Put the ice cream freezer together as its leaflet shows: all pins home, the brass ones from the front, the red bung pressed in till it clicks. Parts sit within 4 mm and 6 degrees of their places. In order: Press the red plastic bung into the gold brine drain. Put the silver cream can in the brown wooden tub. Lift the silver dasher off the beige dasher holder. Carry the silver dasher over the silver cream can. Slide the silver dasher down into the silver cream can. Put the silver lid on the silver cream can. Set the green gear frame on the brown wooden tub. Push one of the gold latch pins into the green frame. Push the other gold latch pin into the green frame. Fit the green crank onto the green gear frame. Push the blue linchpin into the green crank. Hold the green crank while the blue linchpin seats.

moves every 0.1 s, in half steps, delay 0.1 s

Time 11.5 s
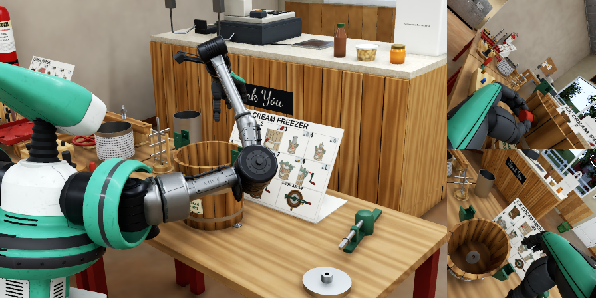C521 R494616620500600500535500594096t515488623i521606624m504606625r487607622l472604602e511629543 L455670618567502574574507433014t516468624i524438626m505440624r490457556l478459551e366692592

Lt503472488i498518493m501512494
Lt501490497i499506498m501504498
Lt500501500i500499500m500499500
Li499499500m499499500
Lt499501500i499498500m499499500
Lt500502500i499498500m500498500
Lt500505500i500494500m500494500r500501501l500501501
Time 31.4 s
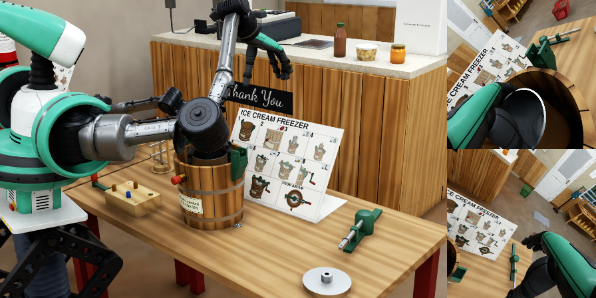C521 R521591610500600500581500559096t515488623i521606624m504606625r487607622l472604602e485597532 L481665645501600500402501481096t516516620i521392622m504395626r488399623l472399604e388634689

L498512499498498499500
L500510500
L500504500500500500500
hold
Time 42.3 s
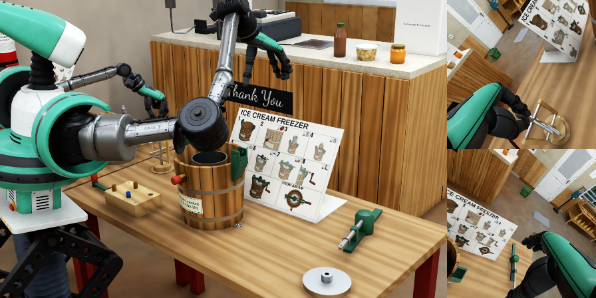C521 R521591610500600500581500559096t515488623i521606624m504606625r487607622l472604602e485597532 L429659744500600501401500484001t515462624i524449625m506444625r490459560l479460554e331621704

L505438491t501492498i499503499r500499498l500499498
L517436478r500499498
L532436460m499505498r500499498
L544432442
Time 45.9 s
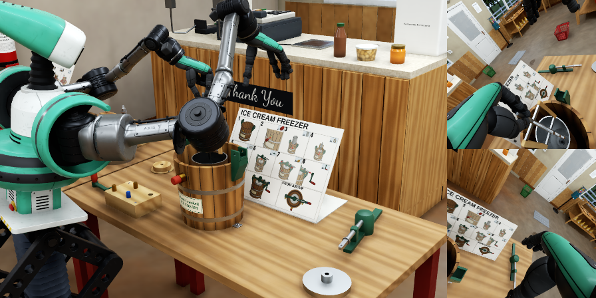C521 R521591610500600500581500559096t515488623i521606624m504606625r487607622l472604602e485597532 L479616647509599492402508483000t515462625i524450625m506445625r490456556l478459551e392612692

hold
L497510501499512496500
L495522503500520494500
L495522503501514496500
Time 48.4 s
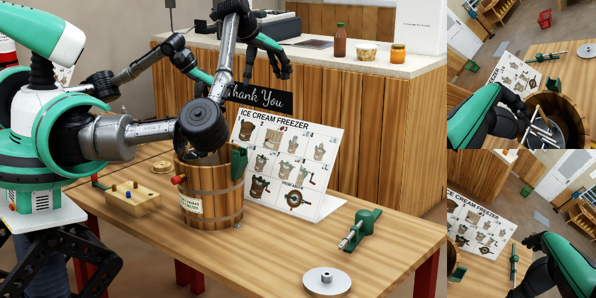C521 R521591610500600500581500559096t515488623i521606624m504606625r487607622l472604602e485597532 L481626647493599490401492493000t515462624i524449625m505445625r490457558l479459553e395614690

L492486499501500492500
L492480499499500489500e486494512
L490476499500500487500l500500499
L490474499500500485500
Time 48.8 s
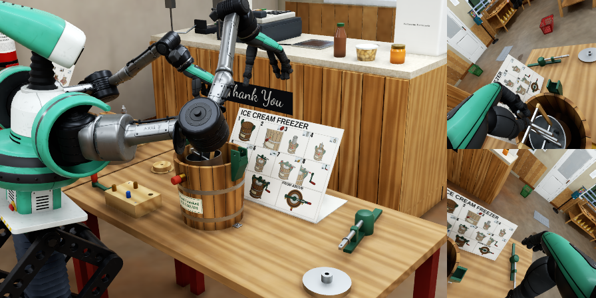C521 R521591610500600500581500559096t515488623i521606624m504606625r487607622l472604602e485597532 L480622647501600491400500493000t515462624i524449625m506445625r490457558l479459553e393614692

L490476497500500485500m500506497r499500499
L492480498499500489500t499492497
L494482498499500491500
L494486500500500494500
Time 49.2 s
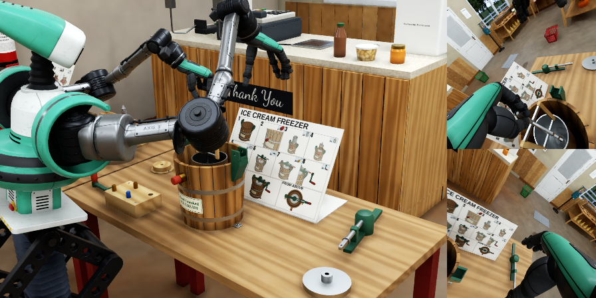C521 R521591610500600500581500559096t515488623i521606624m504606625r487607622l472604602e485597532 L479618647509599490401508493000t514462624i524449625m506445625r490458557l478459552e390614694

L496490501501500496500i499502500r500499499
Ll500500499
hold
hold
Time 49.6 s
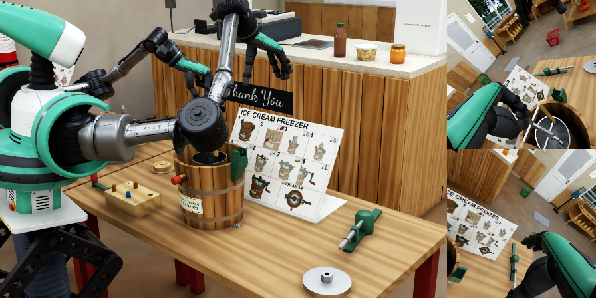C521 R521591610500600500581500559096t515488623i521606624m504606625r487607622l472604602e485597532 L479617647511599491401511493000t514462624i524450625m506445625r490457557l478459551e390614694

L501496498498500499500
L500496500499498497500
L497498501497498495500
L497498501494498494500
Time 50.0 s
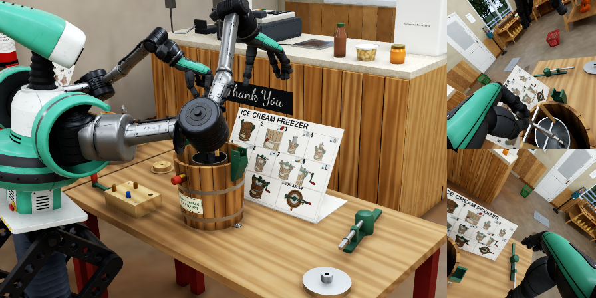C521 R521591610500600500581500559096t515488623i521606624m504606625r487607622l472604602e485597532 L479617647513599490401512492000t514462624i524450625m506445625r490457556l478459551e389615694

L499496502494496494500
L501498503493496496500
L500498500495498496500
L500498500497498497500
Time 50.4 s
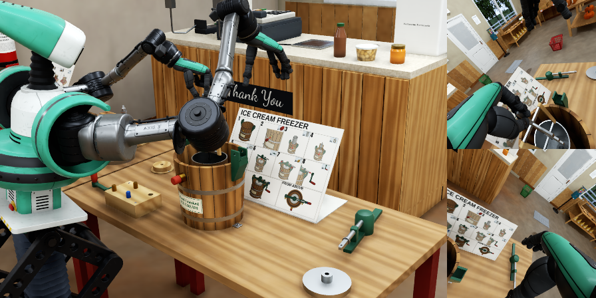C521 R521591610500600500581500559096t515488623i521606624m504606625r487607622l472604602e485597532 L479617647517597485402515489000t514462624i524450625m506445625r490457556l478459551e387617695

hold
hold
hold
L496506499501500498500
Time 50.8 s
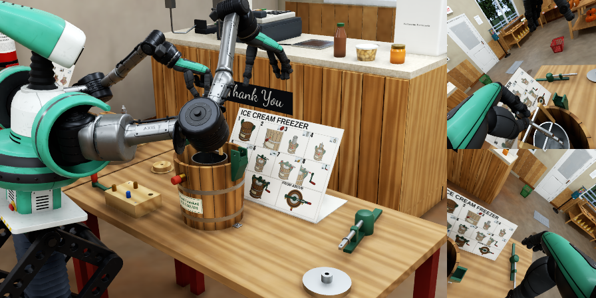C521 R521591610500600500581500559096t515488623i521606624m504606625r487607622l472604602e485597532 L479617647518597485402516488000t514462624i523450625m506445625r490457556l478459551e387617695

L494514498501498498500
L494516500
L496512501
L497508503
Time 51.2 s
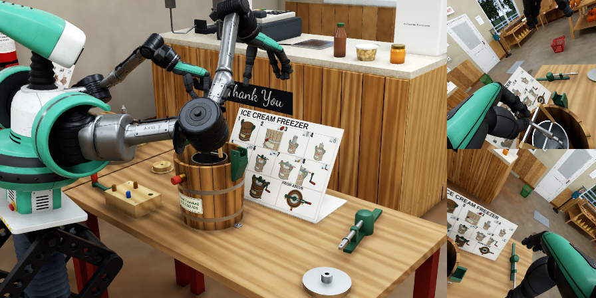C521 R521591610500600500581500559096t515488623i521606624m504606625r487607622l472604602e485597532 L478620647519597485402517488000t514462624i524450625m506445625r490457556l478459551e386619696

L496504505
L492500506
L489498507
L489498509
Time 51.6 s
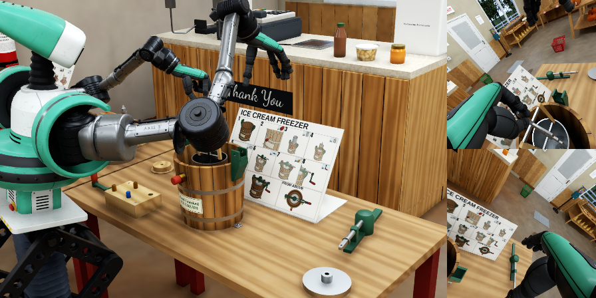C521 R521591610500600500581500559096t515488623i521606624m504606625r487607622l472604602e485597532 L477621649519597485402517488000t514462624i524450625m506445625r490457556l478459551e384620697

L491500508
L501502504501500504500
L510506501499500510500
L518512497498500518500
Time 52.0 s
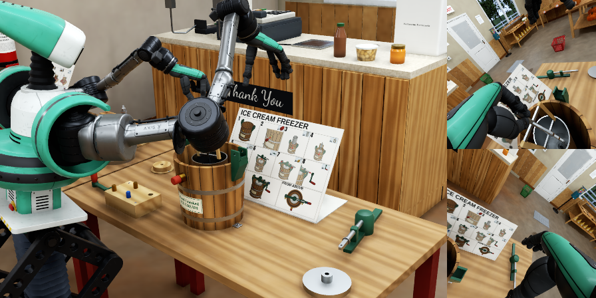C521 R521591610500600500581500559096t515488623i521606624m504606625r487607622l472604602e485597532 L477622650515598485402513488000t514462624i523450625m506445625r490457556l478459551e384620696

L521516494501500523500
L522516490502500520500t500491497m500507496l500499500
L518512491501500515500
L508508494
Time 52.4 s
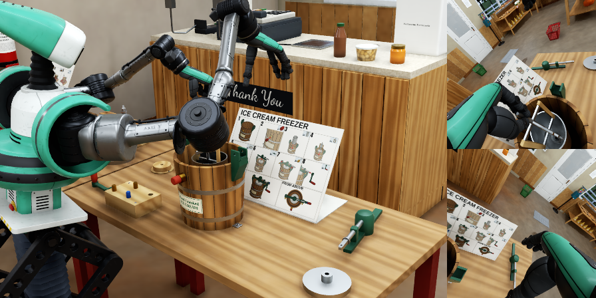C521 R521591610500600500581500559096t515488623i521606624m504606625r487607622l472604602e485597532 L481626648502599485401500488000t514462624i523450625m506445625r490457556l478458551e392617692

L503500497499500502500
hold
hold
hold
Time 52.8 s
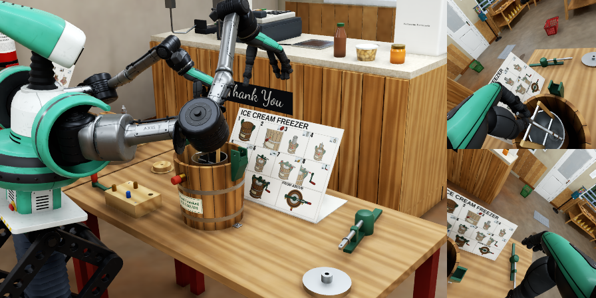C521 R521591610500600500581500559096t515488623i521606624m504606625r487607622l472604602e485597532 L481626648499599485401497488000t514462624i523450625m506445625r490457556l478458551e393617691

hold
L498504499
L497510501
L499512502
L501512503
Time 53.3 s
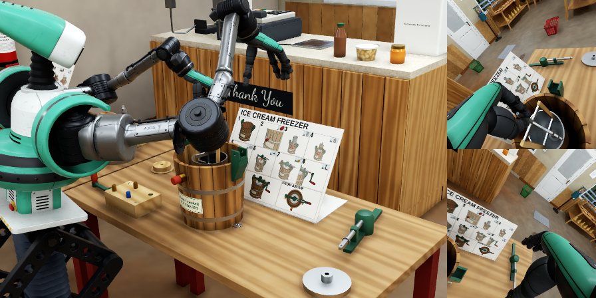C521 R521591610500600500581500559096t515488623i521606624m504606625r487607622l472604602e485597532 L481628648499599485401497488000t514462624i523450625m506445625r490457556l478458551e392618692

L503508503
L505502504
L503502503501500498500
L501504503503500497500
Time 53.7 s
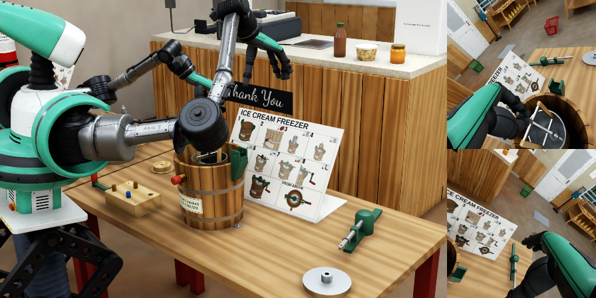C521 R521591610500600500581500559096t515488623i521606624m504606625r487607622l472604602e485597532 L482630649500599485401498488000t514462624i523450625m506445625r490457556l478458551e392619692

L494510498508500494500
L490516491512500489500
L488524486510502488500
L488530484509502492500
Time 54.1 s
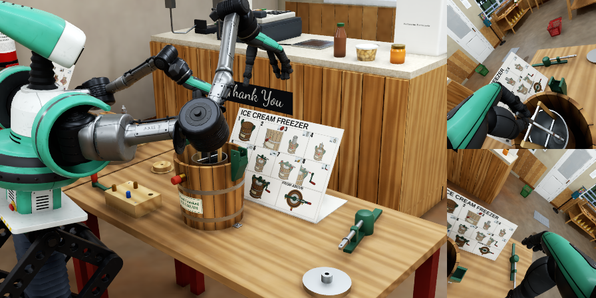C521 R521591610500600500581500559096t515488623i521606624m504606625r487607622l472604602e485597532 L481634647506599492401505489000t514462624i523450625m506445625r490457556l478458551e389621693

L493538489506500495500e488514505
L496542492503500497500e486516504
L497544497e487520502
L498544499e489520501
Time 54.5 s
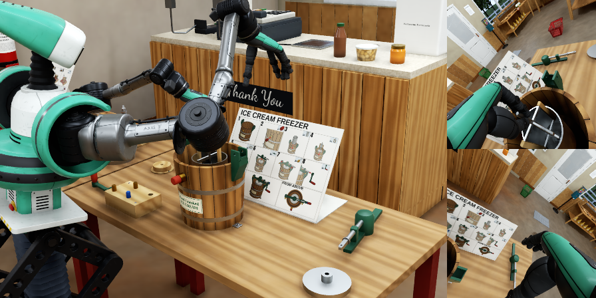C521 R521591610500600500581500559096t515488623i521606624m504606625r487607622l472604602e485597532 L480645646509600495401508489000t514462624i523450625m506445625r490457556l478458551e386625694

L498544499
L500540500
L500534500
L500528500
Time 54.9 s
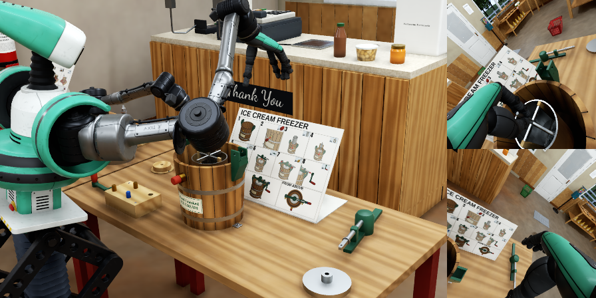C521 R521591610500600500581500559096t515488623i521606624m504606625r487607622l472604602e485597532 L480653646509600495401508489000t514462624i523450625m506445625r490457556l478458551e384629694

L498520499
L500514500
hold
hold
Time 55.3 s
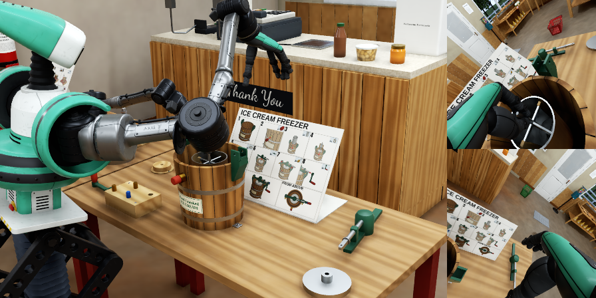C521 R521591610500600500581500559096t515488623i521606624m504606625r487607622l472604602e485597532 L480656646509600495401508489000t514462624i523450625m506445625r490457556l478458551e384631693

hold
hold
Lt501491497
L498496499
hold
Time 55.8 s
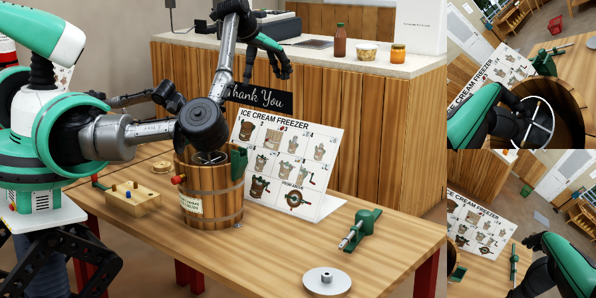C521 R521591610500600500581500559096t515488623i521606624m504606625r487607622l472604602e485597532 L480656646509600495401508489000t515462624i523450625m506445625r490457556l478458551e384631693

hold
hold
L498500499t500496499i500501500m500503499
Lt499500500i500501500m500501500
Lt500501500i500499500m500499500
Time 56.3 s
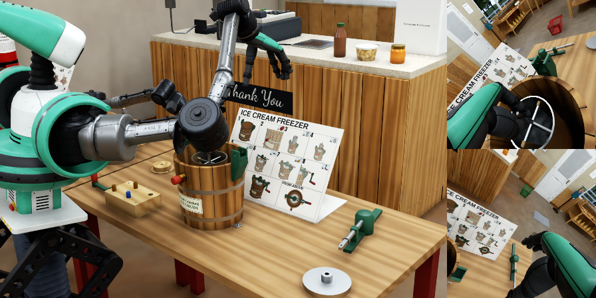C521 R521591610500600500581500559096t515488623i521606624m504606625r487607622l472604602e485597532 L480656646509600495401508489001t515462624i524449626m506444625r490457556l478458551e383631693

Lt500501500i500496501m500498500
Lt500501500i500497500m500497500
L500498500t500502500i501493501m500497500
Lt500508500i500485499m500492500r500502503l501502502
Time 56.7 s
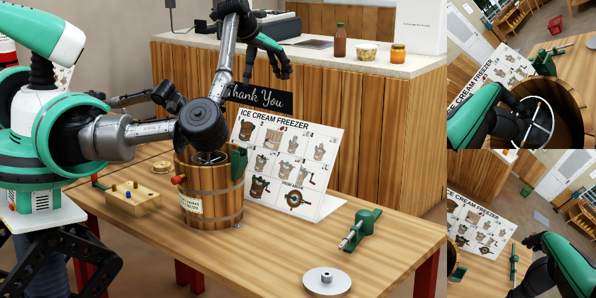C521 R521591610500600500581500559096t515488623i521606624m504606625r487607622l472604602e485597532 L480656646509599495401508489005t515465625i523449626m506441625r490457556l478458551e384631693

Lt500509500i501481499m500492500r500501504l500501502
Lt500506500i500486499r500502506l500501504
Li500496500l501501503
Li500501500r500500503l502502504
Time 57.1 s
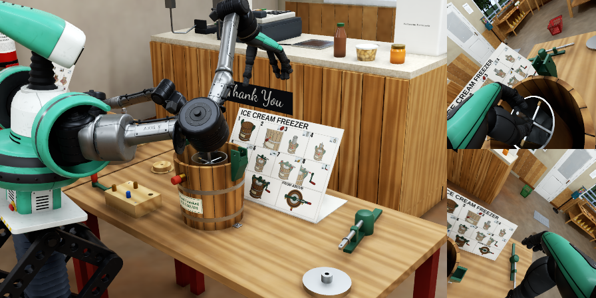C521 R521591610500600500581500559096t515488623i521606624m504606625r487607622l472604602e485597532 L480656646509599495401508489025t515473625i524432626m506434626r490459562l478460555e384631693

Lr500500502l501501503
Lr500500502l500500504
Ll500500502
Lr500500501l500500502
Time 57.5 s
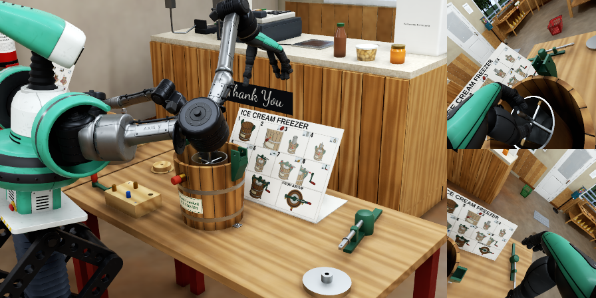C521 R521591610500600500581500559096t515488623i521606624m504606625r487607622l472604602e485597532 L480656646509600495401508489024t515473625i524433625m506434626r490459565l478461559e384631693

Lr500501501
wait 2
Ri501500500r500492501l500499501
Ri502500500m501500500r500462496l502480507
Rm502500500r502437471l505448498
Ri502500500m502500500r502447450l507438471
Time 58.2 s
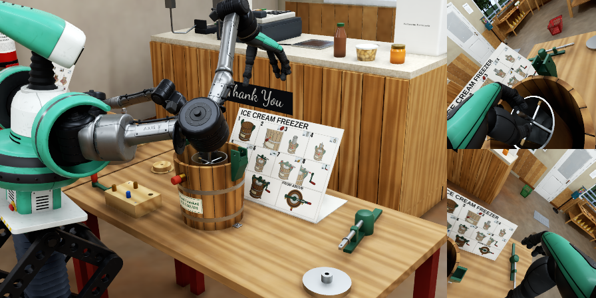C521 R521591610500600500581500559096t515488623i523605624m505606625r487566616l474580609e485597532 L480656646509600495401508489024t515473625i524433625m506434626r490460566l478461560e383631693

Rr502474452l505459452
Rr501496473l502487464
Rl500500483
hold
